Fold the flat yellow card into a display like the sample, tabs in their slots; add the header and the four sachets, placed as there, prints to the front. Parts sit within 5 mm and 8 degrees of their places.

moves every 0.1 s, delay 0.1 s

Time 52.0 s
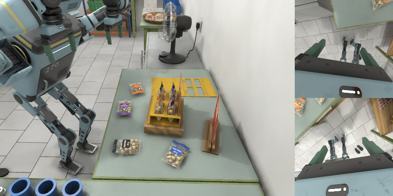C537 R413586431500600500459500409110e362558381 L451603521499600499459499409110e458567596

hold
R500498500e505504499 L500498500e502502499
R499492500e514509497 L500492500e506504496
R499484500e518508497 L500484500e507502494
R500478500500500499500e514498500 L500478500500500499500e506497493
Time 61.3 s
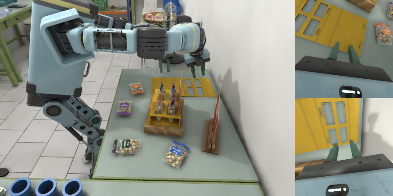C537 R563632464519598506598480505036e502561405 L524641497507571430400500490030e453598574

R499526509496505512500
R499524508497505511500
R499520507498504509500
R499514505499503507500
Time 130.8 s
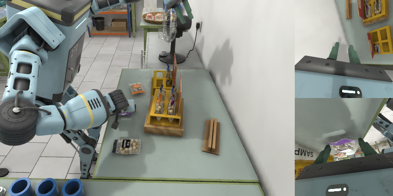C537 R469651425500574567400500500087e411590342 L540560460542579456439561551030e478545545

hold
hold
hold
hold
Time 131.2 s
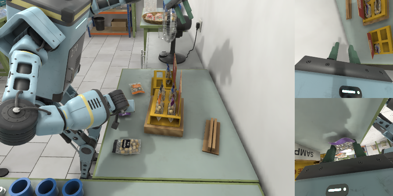C537 R469651425500574567400500500048e411590342 L540560460542579456439561551030e478545545

R500500500500500500497
hold
hold
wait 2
R500496500
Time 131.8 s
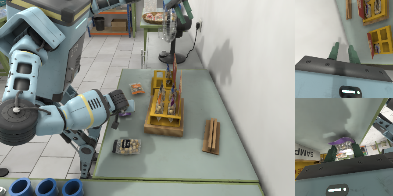C537 R469651425500574567400500500045e411590342 L540560460542579456439561551030e478545545

R500490501500499500500
R500479502499496498500
R500468505496493494500
R503459512492486489500
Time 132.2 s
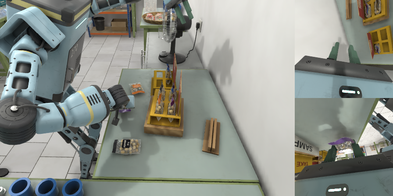C537 R469642426500576565400504495045e411588341 L540560460542579456439561551030e478545545

R508454519488479483500e529500508
R519456526484473479500e550507519
R529461532481471476500
R539469536479472474500
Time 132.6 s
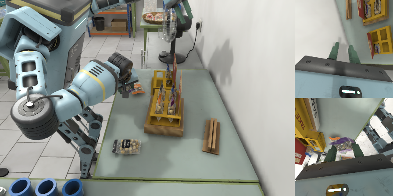C537 R476624436503588547414527456045e431590349 L540560460542579456439561551030e478545545

R546477537477473473500
R551484536476474473500
R553490535475476472500
R555496533474478471500e542484550
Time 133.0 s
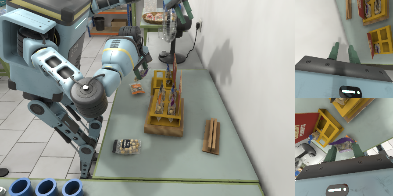C537 R495617450524594523447532422045e453589366 L540560460542579456439560551030e478545544

R556501530473480470500e533484546
R555508525474482470500e524490539
R550513520477485472500e516497532
R538513513482489478500
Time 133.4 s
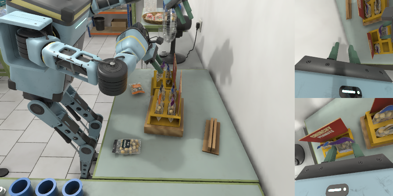C537 R518618462560580500483512402045e468583386 L540560460542579456438560551030e478545545

R524510508488493485500
R511507503495496492500
R504504500499499498500
hold
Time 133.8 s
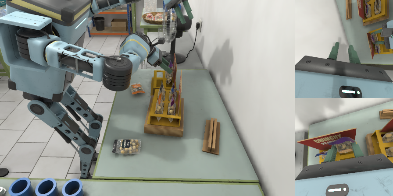C537 R527621465574567495493499400045e471583393 L540560460542579456439561551030e478545545

hold
hold
hold
R499501499
R499502499
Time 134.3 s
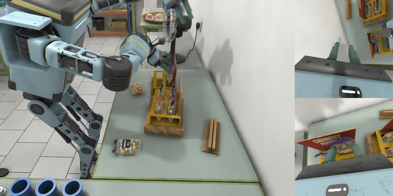C537 R527621465574567495493500400045e471584393 L540560460542579456439561551030e478545545

hold
hold
hold
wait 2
R500502500500500498500
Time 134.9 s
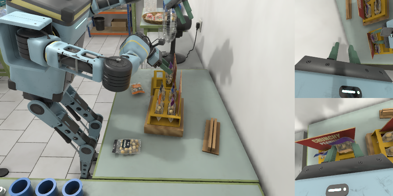C537 R527622465574567495493500400045e471584393 L540560460542579456439561551030e478545545

R500506501501499496500
R500512501501499496500
R500517500
R500520500500500499500
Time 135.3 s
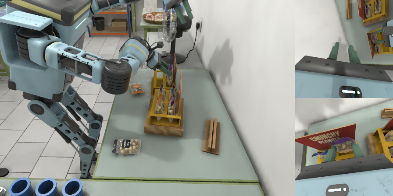C537 R527627465577564496494501400045e470588392 L540560460542579456439561551030e478545545

R500522501e498509501
R500520501e498507501
R500517500e498507501
R500512500
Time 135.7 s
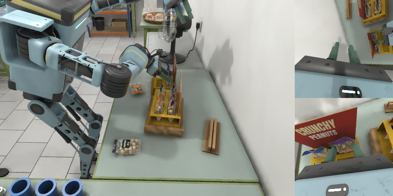C537 R527635465577563496494501400045e469591393 L540560460542579456439561551030e478545545

R500508500
R500504500
hold
hold
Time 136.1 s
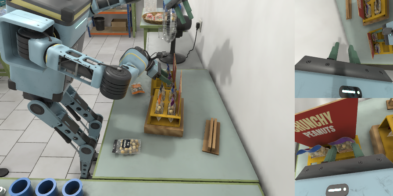C537 R527637466577564496494501400045e469592393 L540560460542579456439561551030e478545545

hold
hold
R500499499
hold
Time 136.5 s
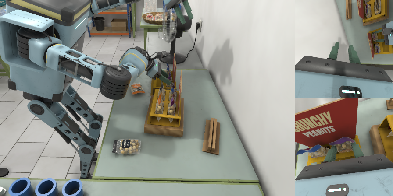C537 R527637465577564496494501400045e469592393 L540560460542579456439561551030e478545545

R500499500
hold
hold
hold
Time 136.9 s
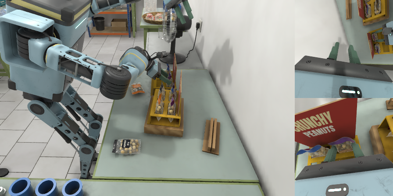C537 R527637465577564496494501400045e469592393 L540560460542579456439561551030e478545545

R500499500500500500530
R499499500
R499499500
R499499500
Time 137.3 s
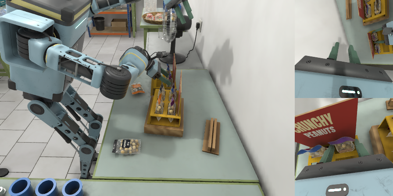C537 R527637465577564496494501400075e469592393 L540560460542579456439561551030e478545545

R496497500
R491493500
R484485501501500499500
R481478500501499497500
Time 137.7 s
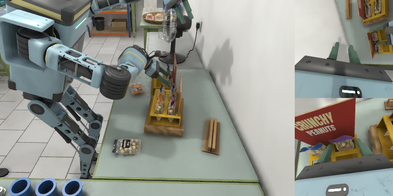C537 R523633466577563496494501400075e469592392 L540560460542579456439561551030e478545545

R490472495501495491500e497488484
R505467488501491484500e492485473
R519460480499485475500e484484460
R523455475495480468500e475485451
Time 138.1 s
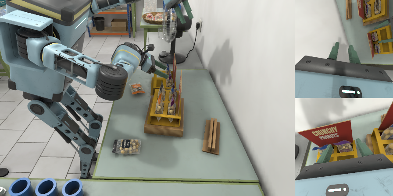C537 R524619461590544508508502400075e465586381 L540560460542579456439561551030e478545545

R515452473489477464500e468485448
R502454474483476464500e464486451
R487463478476476466500e461487455
R476474481472478469500e458488459
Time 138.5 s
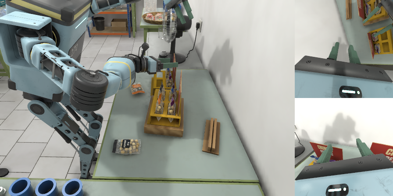C537 R527602451594505533533474409075e454581365 L540560460542579456439561551030e478545545

R468486483468479471500e456488464
R464499484464480474500
R461512484461482478500
R460522481460484481500
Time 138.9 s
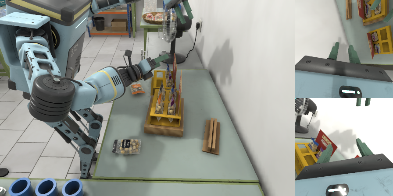C537 R510599443576495564533418454075e431575346 L540560460542579456439561551030e478545545

R460531477458484484500
R462537472458486486500
R468536470463489490500
R475534470467492493500
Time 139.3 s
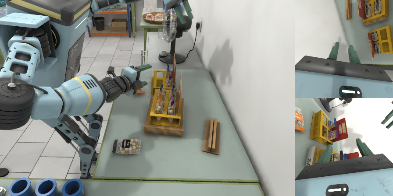C537 R494613431563523574518403515075e410572339 L540560460542579456439561551030e478545545

R478532468468493495500
R475534460465493496500
R474535451463493497500e459498499
R474533445462494498500e458500501
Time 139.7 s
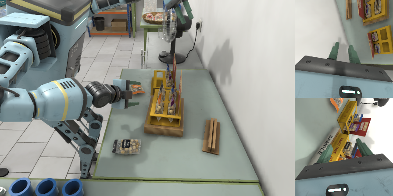C537 R483628414559554560507422563075e394571337 L540560460542579456439561551030e478545545

R475528442463495499500e460501502
R476521439464496501500e462500503
R476517438465497502500e464500505
R477511438467498502500
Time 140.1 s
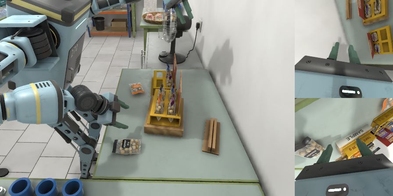C537 R473638388556578527501466594075e377571339 L540559460542579456439561551030e478545545

R479507445471499503500
R485502459479500502500
R491500475487500501500
R496500488494500501500
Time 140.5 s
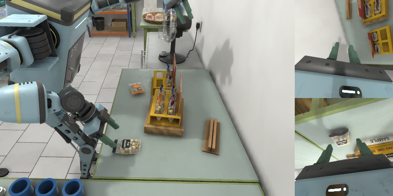C537 R466639371554584503501496600075e369570341 L540560460542579456439561551030e478545545

hold
hold
hold
hold
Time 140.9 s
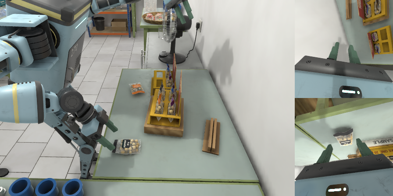C537 R465639369553585500501499600075e368569341 L540560460542579456439561551030e478545545

hold
hold
hold
R502504502499501500513
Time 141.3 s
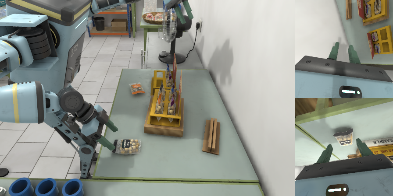C537 R465639369553585500501499600075e368569341 L540560460542579456439561551030e478545545

R505509503
R509515503500501500500
R512519502500501500500
R512520501500501500500
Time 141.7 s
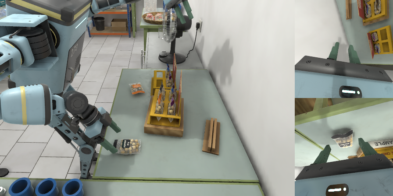C537 R469645370553585498503500600088e376570339 L540560460542579456439561551030e478545545

R511518500
R508514500
R505508500
R502504500
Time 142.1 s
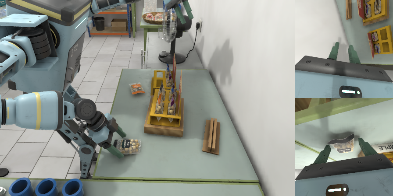C537 R473651370553585498503500600088e383571338 L540560460542579456439561551030e478545545

hold
hold
hold
R500500500500500500460
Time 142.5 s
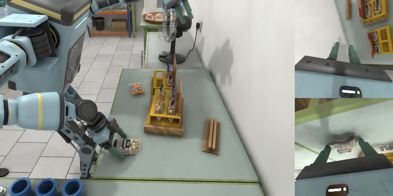C537 R473651370553585498503500600088e383571338 L540560460542579456439561551030e478545545

R500500500500500500460
R500500500500500500465
hold
hold
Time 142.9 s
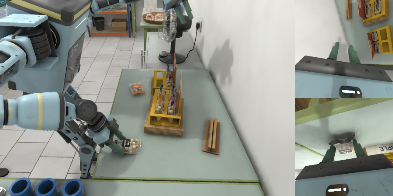C537 R473651370553585498503500600047e383571338 L540560460542579456439561551030e478545545

hold
hold
hold
hold
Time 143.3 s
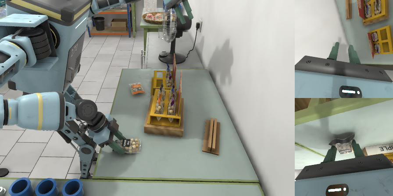C537 R473651370553585498503500600047e383571338 L540560460542579456439561551030e478545545

hold
hold
hold
hold
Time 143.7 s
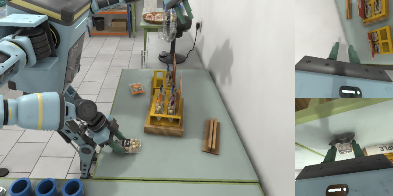C537 R473651370553585498503500600047e383571338 L540560460542579456439561551030e478545545

hold
hold
hold
R500495500 L504499505
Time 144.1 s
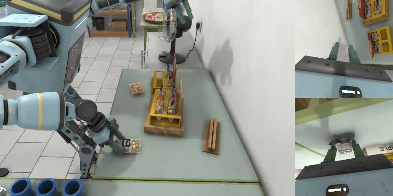C537 R473651370553585498503500600047e383571338 L540560460542579456439561551030e478545545

R500489500 L509499511500499499500
R500480503500497502500 L515499518500498498500
R502471507499492504500e493501501 L518498522500497498500
R504462515498484508500 L516498520
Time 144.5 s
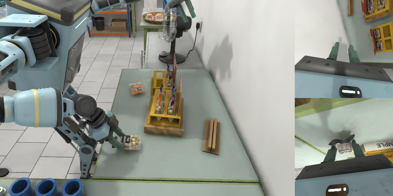C537 R473643371551586500498501600047e380570338 L546559467545578457438562549030e478546548

R505456525498476512500 L511499513500499499500
R507455535496469515500 L506499506500499499500
R509457541494465517500
R511461546491464517500
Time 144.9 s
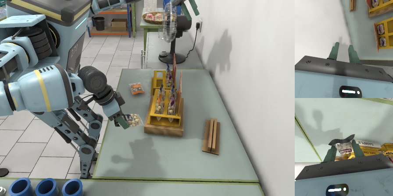C537 R475624385529595512456502590047e395568337 L549559470546578458438562548030e478546549

R512466548489463516500e581482511
R513472551487463514500
R515476552486464512500
R517481554484465510500
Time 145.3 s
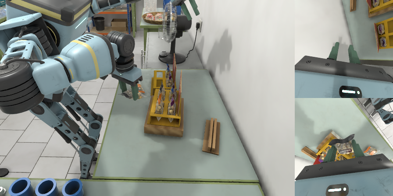C537 R480613403505600505419501558047e421562342 L549559470546578458438562548030e478546549

R519484554483465507500e574476553
R519488555483464505500e565477560
R521490555482464502500e557480568
R522492556482464499500e545473572
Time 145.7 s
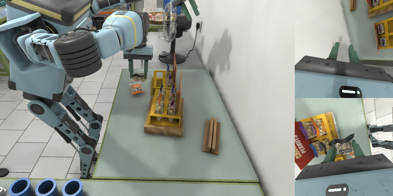C537 R490606429500597476400501502047e459551371 L549559470546578458438562548030e478546549

R523495557482464497500e533466575
R524497557483464494500e523470575 L500499501
R525500556483463492500e517481570
R525505556484462489500
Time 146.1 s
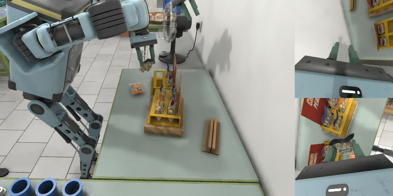C537 R499604450521589459410501456047e469541395 L549559470546578458438562548030e478546549

R525510555486462487500
R524516553488462485500
R523520550490462484500
R519526545492463483500e504515524
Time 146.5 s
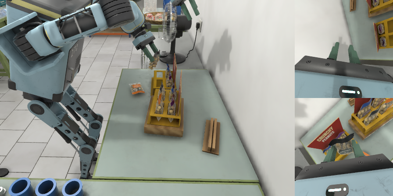C537 R510609473560572464448500415047e473540420 L549559470546578458438562548030e478546549

R515528539495466484500e505519515
R510524529498473488500
R505519518499482492500
R503508509500491495500
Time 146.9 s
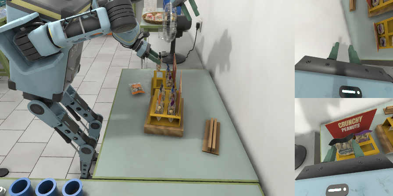C537 R516619487583555491489499401047e474546428 L549559470546578458438562548030e478546549

hold
hold
hold
hold
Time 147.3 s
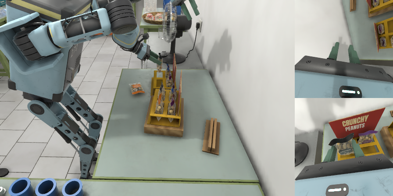C537 R516621489585553495494500400047e474547429 L549559470546578458438562548030e478546549

hold
hold
R500501499501500498500
R501502499502500495500
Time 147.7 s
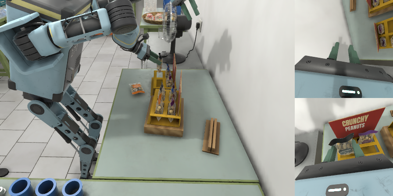C537 R516621489585553495494500400047e474547429 L549559470546578458438562548030e478546549

R502504498503500492500
R502507498504500491500
R501512499503500493500
R500516499501500495500
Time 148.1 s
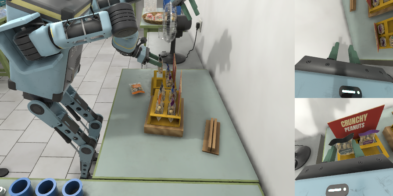C537 R517624488591542497494506400047e475552430 L549559470546578458438562548030e478546549

R500519500
R500521500
R500520500
R500518500
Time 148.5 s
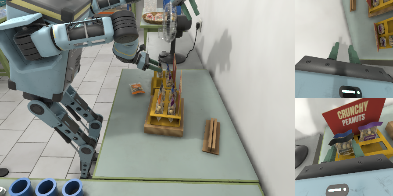C537 R517632488592540497495506400047e476559433 L549559470546578458438562548030e478546549

R500513500
R500507500
R500503500
hold
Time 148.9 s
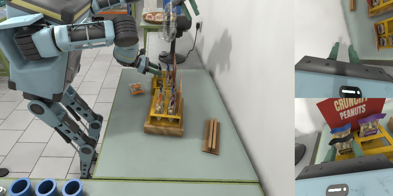C537 R517636488591540497495506400047e476562434 L549559470546578458438562548030e478546549

hold
R500500500
hold
hold
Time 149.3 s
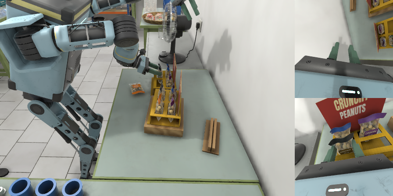C537 R517636488591540497495506400047e476562434 L549559470546578458438562548030e478546549

hold
hold
hold
hold
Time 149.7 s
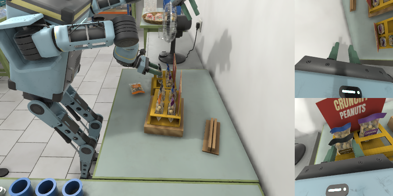C537 R517636488591540497495506400047e476562434 L549559470546578458438562548030e478546549

hold
hold
hold
R500500500500500500528
